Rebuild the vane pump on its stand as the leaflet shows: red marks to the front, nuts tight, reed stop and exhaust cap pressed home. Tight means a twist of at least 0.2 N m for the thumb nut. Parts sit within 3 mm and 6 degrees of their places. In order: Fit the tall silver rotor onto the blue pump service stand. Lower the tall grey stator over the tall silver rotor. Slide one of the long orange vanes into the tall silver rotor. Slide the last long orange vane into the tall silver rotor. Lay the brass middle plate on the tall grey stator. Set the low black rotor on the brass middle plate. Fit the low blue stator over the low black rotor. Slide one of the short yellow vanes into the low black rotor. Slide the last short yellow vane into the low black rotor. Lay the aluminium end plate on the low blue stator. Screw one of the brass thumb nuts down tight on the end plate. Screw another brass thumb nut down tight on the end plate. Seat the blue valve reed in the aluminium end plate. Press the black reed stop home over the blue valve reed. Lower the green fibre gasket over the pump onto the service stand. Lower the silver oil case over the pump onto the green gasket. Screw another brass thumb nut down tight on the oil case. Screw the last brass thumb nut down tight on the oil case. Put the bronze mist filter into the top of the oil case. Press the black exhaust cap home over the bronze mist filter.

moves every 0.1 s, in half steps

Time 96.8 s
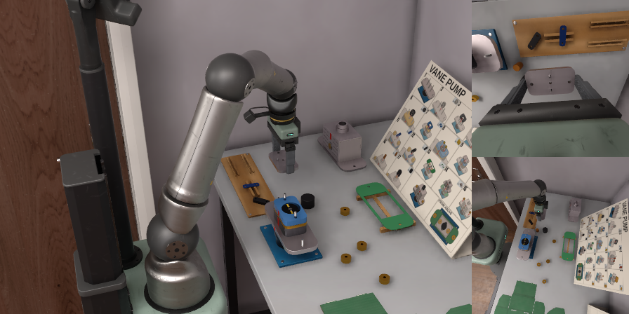C533 R524758645501600500472500596096e491657571

R500462416
R502464408
R500468404
R501472402498502500500
R501476402
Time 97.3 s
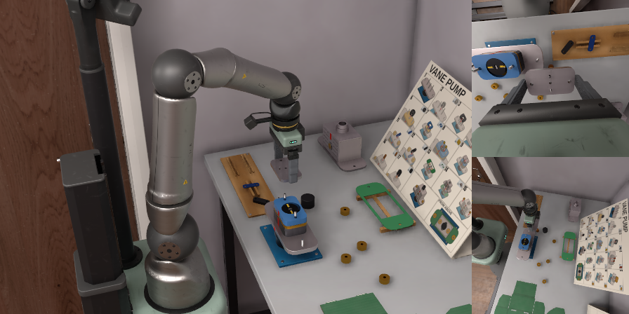C533 R524749619500600500473500596096e464650563

R501478402
R502484406
R503490413e444504512
R501500429
R499510447
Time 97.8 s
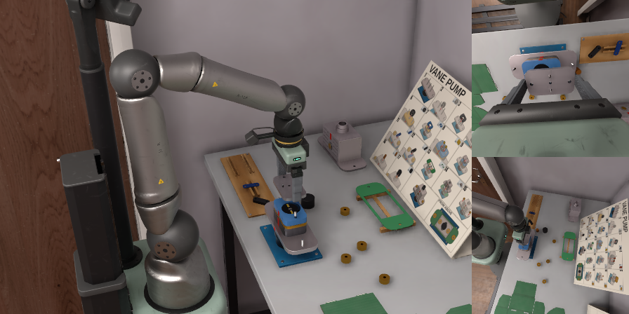C533 R524745595500600500474500596096e446651566

R501518469
R501522488500502500500
R500514498
hold
hold
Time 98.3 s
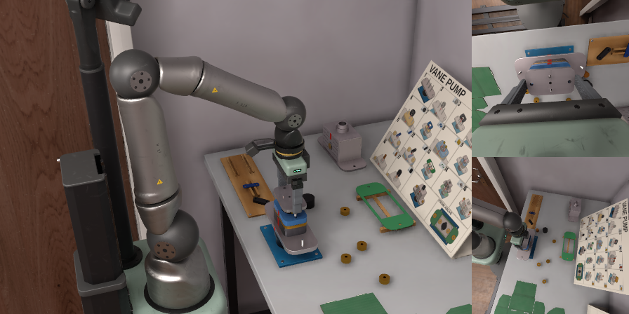C533 R524749591500600500474500597096e446651566

R500504502
R500508502
R500510500
R500512500
R500512500
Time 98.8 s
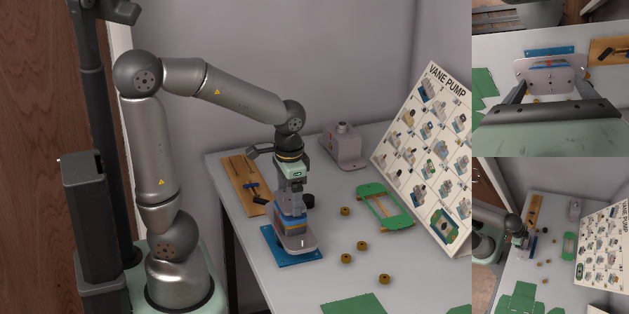C533 R524752591500600500474500597096e448650565

R500510500
R500506500
hold
hold
R500510500
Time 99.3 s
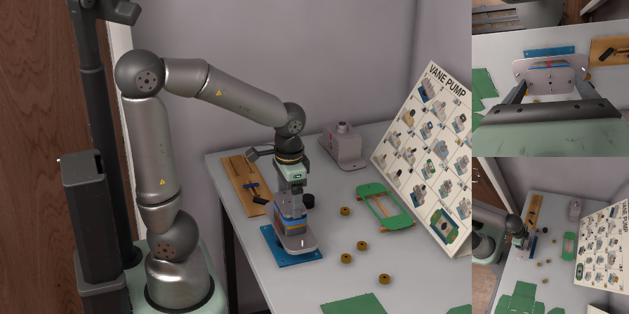C533 R524753591500600500474500597096e449650565

R500520500
R500516500
R500504500500498500512
hold
hold
